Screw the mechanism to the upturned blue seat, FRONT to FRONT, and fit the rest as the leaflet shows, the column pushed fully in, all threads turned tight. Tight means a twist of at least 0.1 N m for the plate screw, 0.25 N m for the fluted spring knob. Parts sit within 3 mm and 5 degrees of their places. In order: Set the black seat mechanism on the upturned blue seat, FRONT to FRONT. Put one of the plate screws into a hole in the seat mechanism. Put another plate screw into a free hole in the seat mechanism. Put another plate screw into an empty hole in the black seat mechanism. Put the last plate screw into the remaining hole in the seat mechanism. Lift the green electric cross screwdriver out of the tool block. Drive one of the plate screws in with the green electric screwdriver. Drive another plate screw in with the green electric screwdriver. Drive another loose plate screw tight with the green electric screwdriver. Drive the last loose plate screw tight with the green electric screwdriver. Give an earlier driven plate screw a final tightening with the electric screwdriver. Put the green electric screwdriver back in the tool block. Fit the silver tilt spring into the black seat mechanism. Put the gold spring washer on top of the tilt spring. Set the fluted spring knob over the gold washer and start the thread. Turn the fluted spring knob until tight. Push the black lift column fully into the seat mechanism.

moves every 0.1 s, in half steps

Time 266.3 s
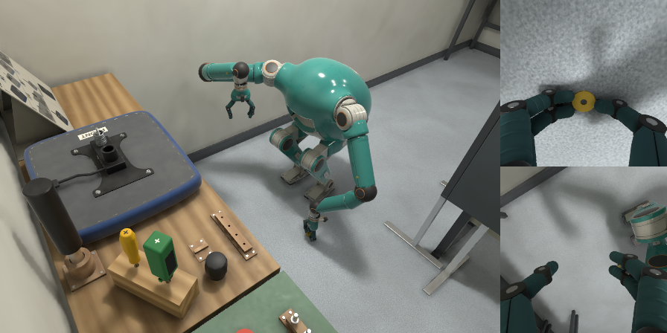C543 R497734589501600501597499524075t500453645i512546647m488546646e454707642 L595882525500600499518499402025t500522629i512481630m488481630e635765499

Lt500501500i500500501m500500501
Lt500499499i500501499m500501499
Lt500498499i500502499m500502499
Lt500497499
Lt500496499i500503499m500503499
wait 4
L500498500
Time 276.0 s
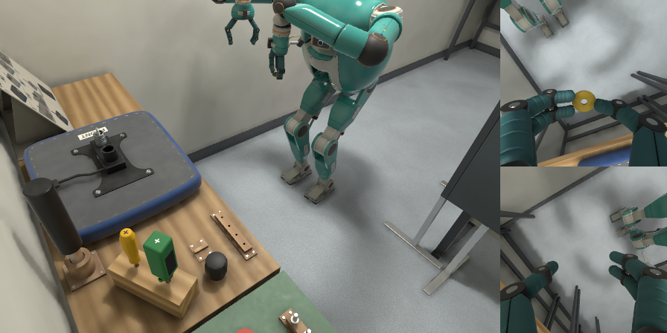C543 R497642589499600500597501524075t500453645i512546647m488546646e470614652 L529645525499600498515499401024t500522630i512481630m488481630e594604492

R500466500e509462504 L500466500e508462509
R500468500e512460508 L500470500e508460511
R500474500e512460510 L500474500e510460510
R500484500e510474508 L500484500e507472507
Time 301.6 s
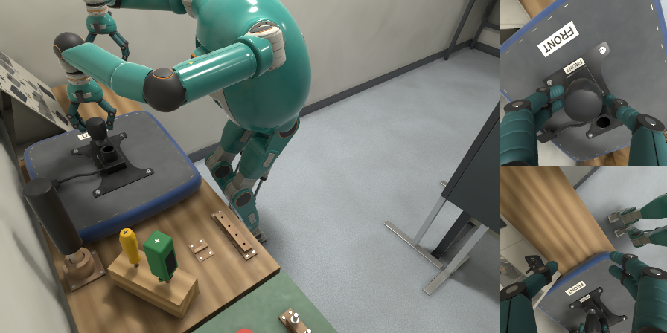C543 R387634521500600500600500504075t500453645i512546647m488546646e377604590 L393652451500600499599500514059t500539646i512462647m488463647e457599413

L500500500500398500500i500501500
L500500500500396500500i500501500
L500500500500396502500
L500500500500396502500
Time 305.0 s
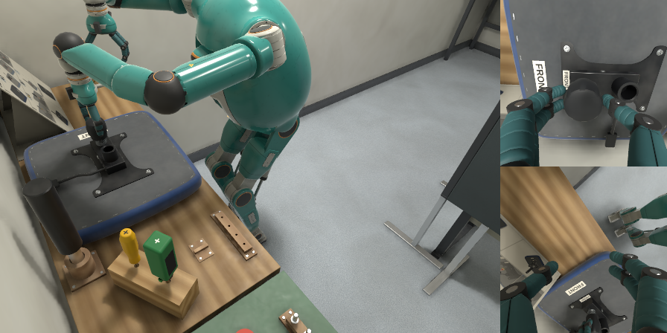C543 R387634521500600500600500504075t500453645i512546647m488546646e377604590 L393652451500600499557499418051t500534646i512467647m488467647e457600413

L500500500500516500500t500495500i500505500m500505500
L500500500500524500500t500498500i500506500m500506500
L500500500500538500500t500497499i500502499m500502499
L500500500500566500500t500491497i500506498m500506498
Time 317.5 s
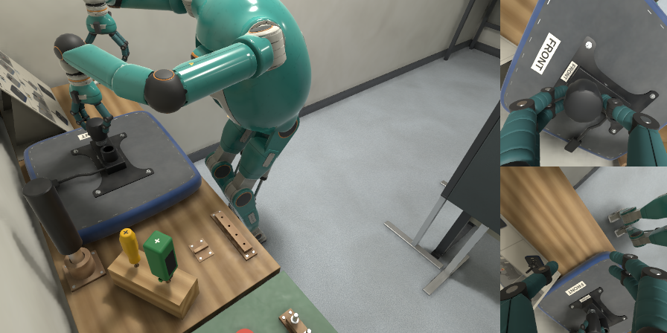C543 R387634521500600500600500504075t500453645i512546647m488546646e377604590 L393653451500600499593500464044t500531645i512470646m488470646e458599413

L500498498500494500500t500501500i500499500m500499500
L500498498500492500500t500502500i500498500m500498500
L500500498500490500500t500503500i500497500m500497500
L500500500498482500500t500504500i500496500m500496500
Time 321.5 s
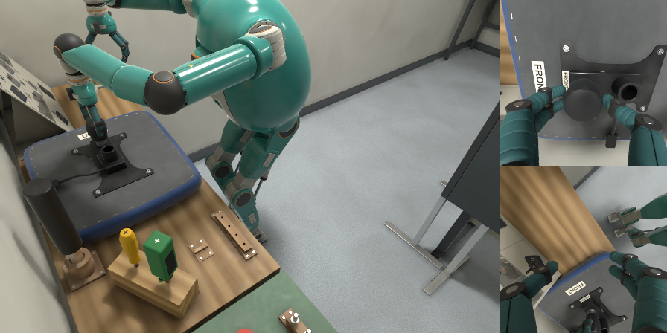C543 R387634521500600500600500504075t500453645i512546647m488546646e377604590 L393653451500600499556499417050t500534645i512467646m488467646e457600413

L500500500500514500500t500495500i500505500m500505500
L500500500500524500500t500495500i500505500m500499500
L500500500500540500500t500498500i500501500m500501500
L502500500500566500500t500493498i500505499m500506499
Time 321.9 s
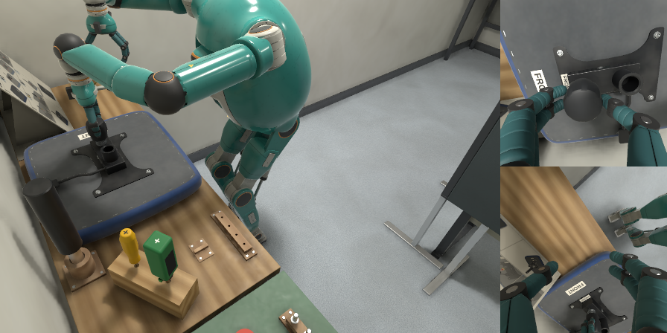C543 R387634521500600500600500504075t500453645i512546647m488546646e377604590 L393653451500600499534499406048t500532646i512468647m488467646e457600413

L500500500500590500500t500487497i500510498m500511498
L500500500500600500500t500485496i500512497m500512497
L500500500500602500500t500485496i500513497m500513497
L500500502500604500500t500485496
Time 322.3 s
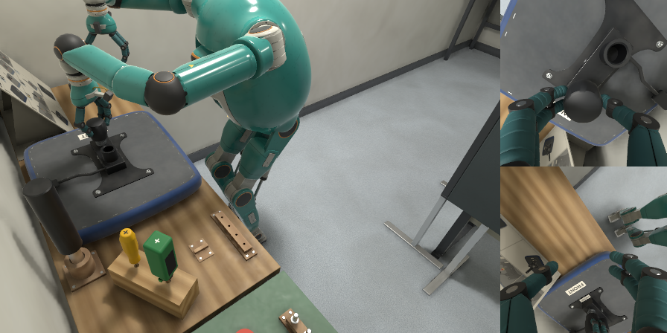C543 R387634521500600500600500504075t500453645i512546647m488546646e377604590 L393653450500600499460499408044t500531645i512470646m488469646e458600413

L500498502500604500500m500512498
L500498502500602500500i500511498
L500498502500602500500
L500498502500602500500
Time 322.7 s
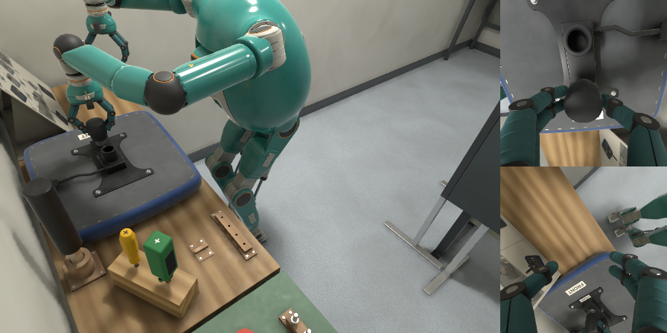C543 R387634521500600500600500504075t500453645i512546647m488546646e377604590 L393653450500600499407500463044t500531645i512470646m488470646e458600413

L500498502500604500500
L502498502500604500500
L502500502500602500500
L502500502500602500500
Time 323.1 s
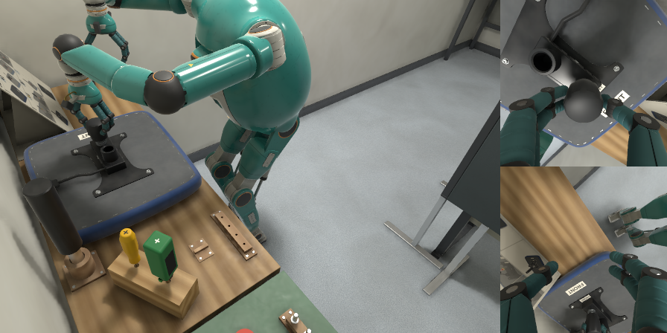C543 R387634521500600500600500504075t500453645i512546647m488546646e377604590 L393653450501600499408501540044t500531645i512470646m488470646e457600413

L502498502500604500500
L502498502500604500500
L502500502500602500500
L504500501500602500500
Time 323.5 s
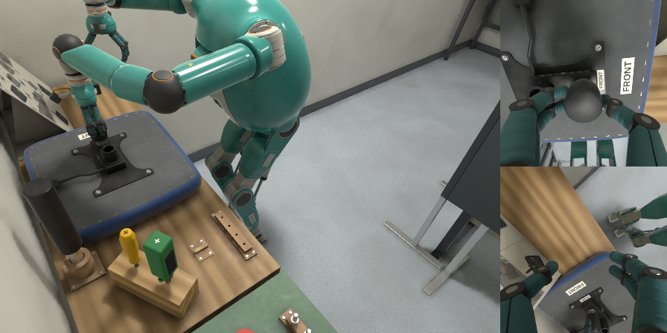C543 R387634521500600500600500504075t500453645i512546647m488546646e377604590 L393653451501600499463501593044t500531645i512470646m488470646e457600413

L504498501500604500500
L504498499500604500500
L504500499500602500500
L504500499500602500500
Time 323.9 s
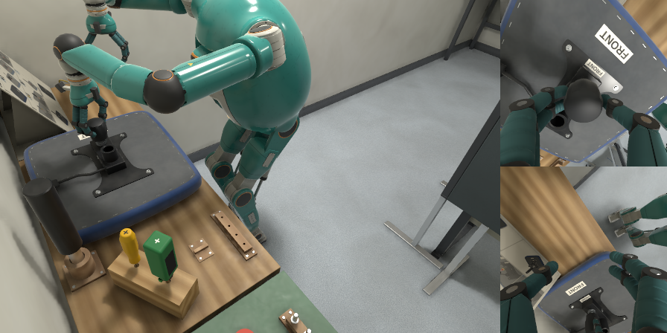C543 R387634521500600500600500504075t500453645i512546647m488546646e377604590 L393653451500600499539501592044t500531645i512470646m488470646e457600413

L504500499500602500500
L504500497500602500500
L504500497500602498500
L502500498500602498500
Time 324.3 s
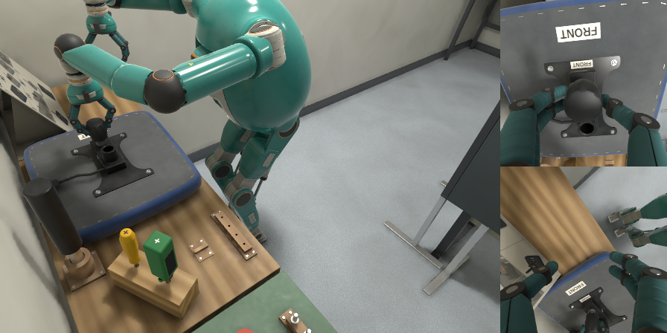C543 R387634521500600500600500504075t500453645i512546647m488546646e377604590 L393653451500600499593500538044t500531645i512470646m488470646e457600413

L502500498500604500500e504490497
L502498498500604500500
L502498498500594498500
L500500498500558498500
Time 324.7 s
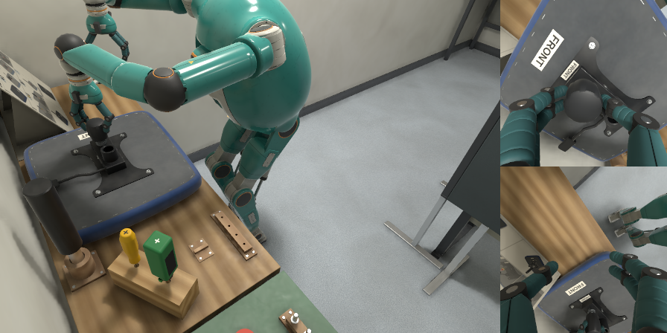C543 R387634521500600500600500504075t500453645i512546647m488546646e377604590 L393653451500600499595499468044t500531645i512470646m488469646e458598413

L500500498500520500500
hold
hold
L500498498500498500500t500492499i500506499m500506499
L500498498500494500500t500499500i500500501m500500501
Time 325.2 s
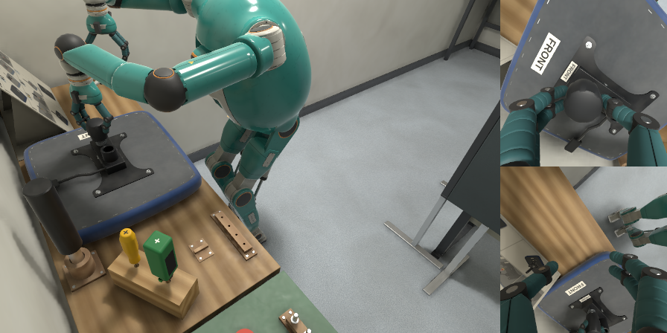C543 R387634521500600500600500504075t500453645i512546647m488546646e377604590 L393653451500600499593500464044t500531645i512470646m488469646e458598413

L500500498500492498500t500501500i500498500m500499500
L500500498500490498500t500503500i500497500m500497500
L500500498500482500500t500504499i500497499m500497499
L500500500500468500500t500505500i500496500m500495500
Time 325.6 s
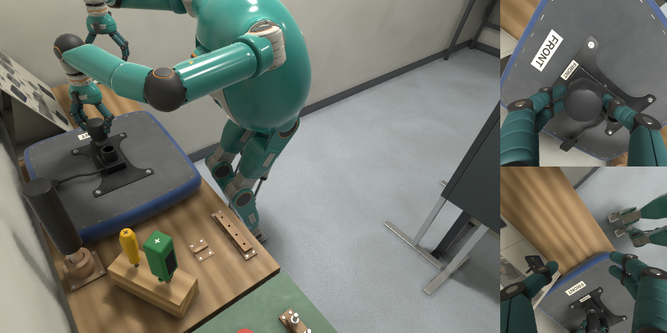C543 R387634521500600500600500504075t500453645i512546647m488546646e377604590 L393653451500600499596500473051t500534645i512466647m488466647e458598413

L500500500500440500500m500497500
L500500500500412500500
L500500500500400500500
L500500500500398500500
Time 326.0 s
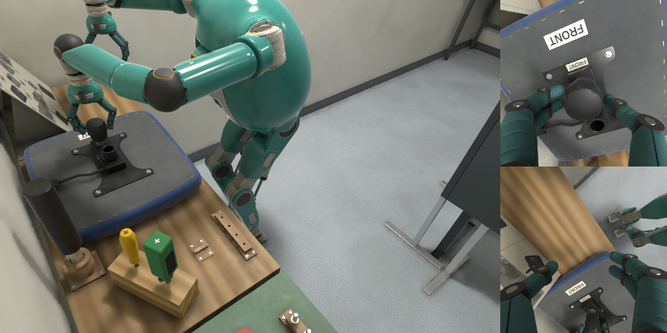C543 R387634521500600500600500504075t500453645i512546647m488546646e377604590 L393653451500600499595500532057t500538645i512464647m488464647e458598413

L500500500500398500500
L500500500500398500500
L500500502500398500500
L500500502500398500500
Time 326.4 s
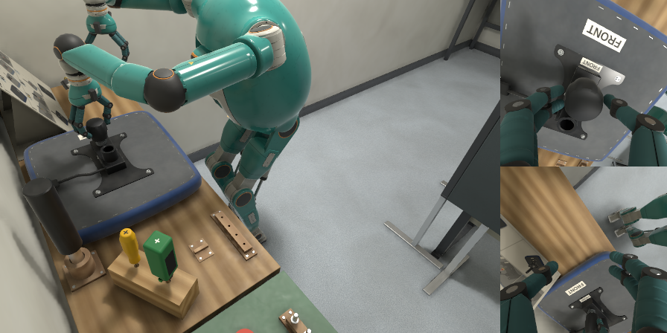C543 R387634521500600500600500504075t500453645i512546647m488546646e377604590 L393653451500600499545501589057t500538645i512464647m488464647e457599413

L500500500500398500500
L500500500500398500500
L500500500500398500500
L500500500500398500500
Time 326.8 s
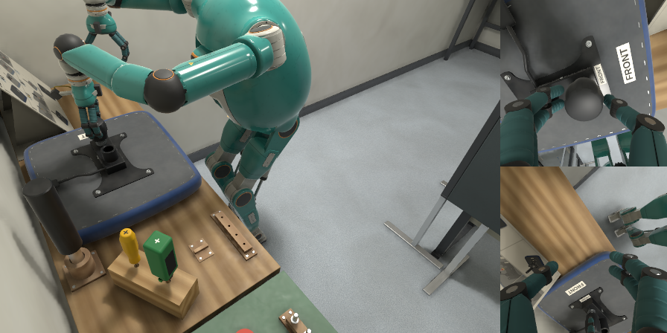C543 R387634521500600500600500504075t500453645i512546647m488546646e377604590 L393653451501600499469501595057t500538645i512464647m488464647e457599413

L500500500500398500500
L500500500500398500500
L500500500500398500500
L500500500500398500500
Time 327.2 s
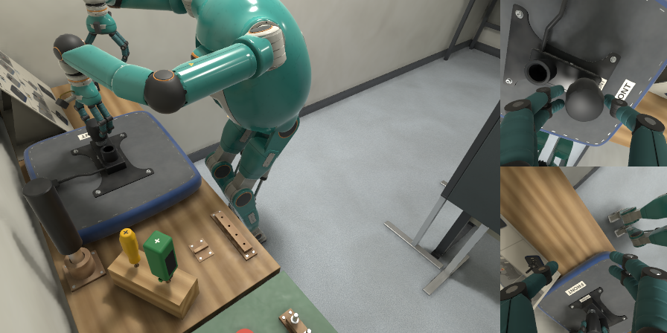C543 R387634521500600500600500504075t500453645i512546647m488546646e377604590 L393653451501600499411501546057t500538645i512464647m488464647e458600413

L500500500500398500500
L500500500500398500500
L500500500500398500500
L500500500500400500500
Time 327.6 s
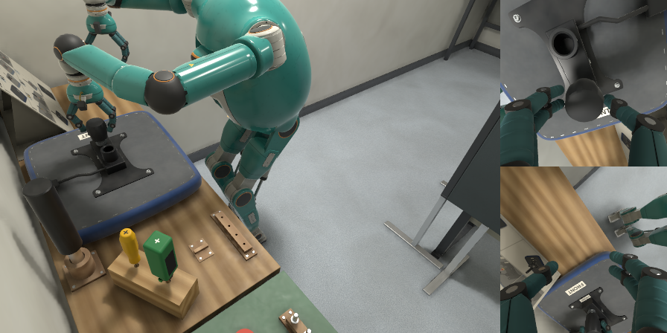C543 R387634521500600500600500504075t500453645i512546647m488546646e377604590 L393653451500600499404500470057t500538645i512464647m488464647e458600413

L500500500500400500500
L500500500500398500500
L500500500500396500500
L500500500500398500500
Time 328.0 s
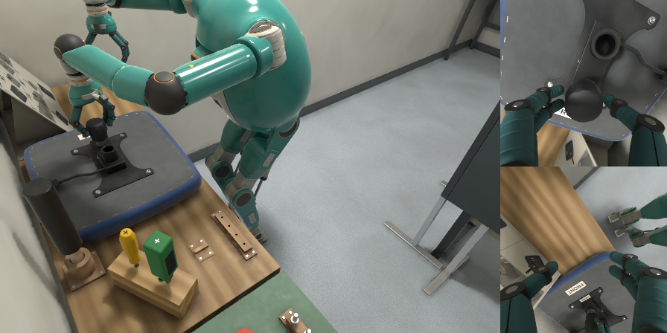C543 R387634521500600500600500504075t500453645i512546647m488546646e377604590 L393653451500600499453499412057t500538645i512464647m488464647e458601413

L500500500500398500500
L500500500500404500500
L500500500500442500500
L500500500500480500500
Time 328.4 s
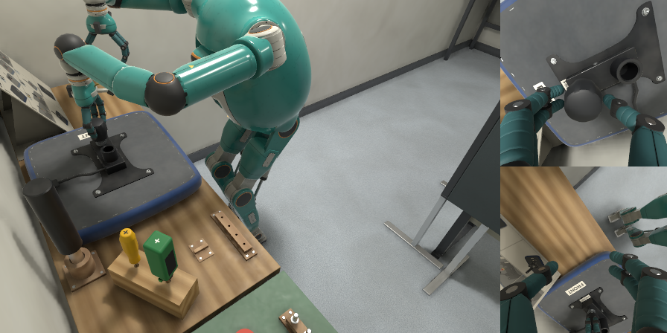C543 R387634521500600500600500504075t500453645i512546647m488546646e377604590 L393653451500600499514499401057t500538645i512464647m488464647e458601413

hold
hold
L500500500500504500500t500496500i500504500m500504500
L500500500500508500500t500495500i500505500m500505500
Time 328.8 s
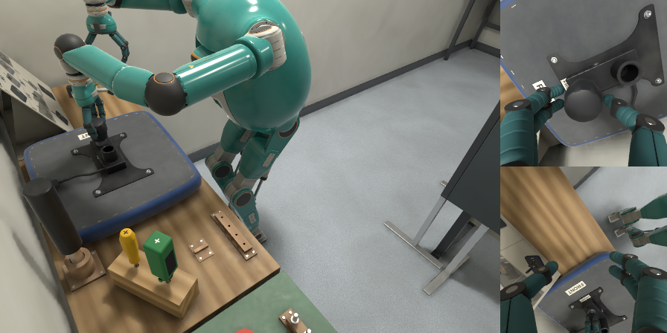C543 R387634521500600500600500504075t500453645i512546647m488546646e377604590 L393653451500600499515499401056t500537645i512464647m488464647e458601413

L500500500500512500500t500495500i500505500m500505500
L500500500500516500500t500495500i500505500m500505500
L500500500500526500500t500501500i500505500m500505500
L500500500500540500500t500501500i500506500m500501500
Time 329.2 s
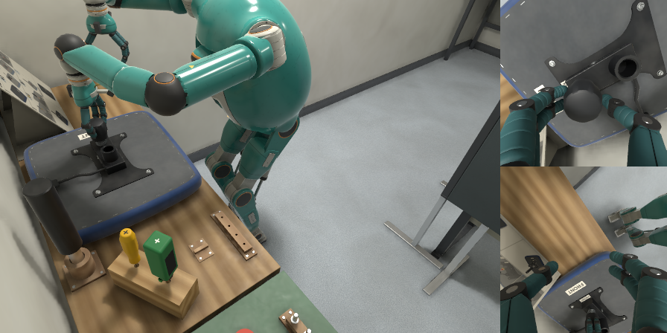C543 R387634521500600500600500504075t500453645i512546647m488546646e377604590 L393653451500600499501499400048t500534646i512470647m488469647e458601413

L500500500500566500500t500498500i500501500m500501500
L500500500500592500500t500489498i500506499m500506499
L500500498500602500500t500481495i500513496m500513496
L500500500500604500500t500477493i500518495m500518495
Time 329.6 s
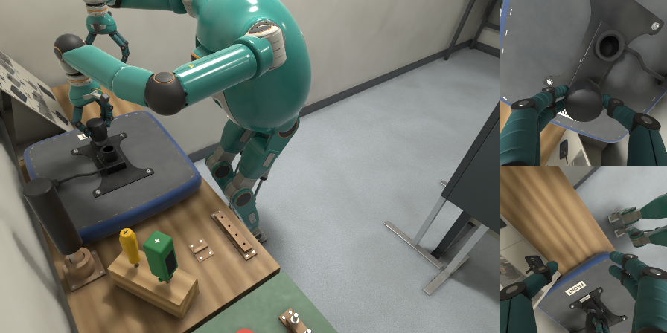C543 R387634521500600500600500504075t500453645i512546647m488546646e377604590 L393653451500600499442499418045t500532645i512471647m488470647e458601413

L502500500500604500500
L502498500500604500500t500478494i500518495m500518496
L500498500500604500500
L500498500498606500500
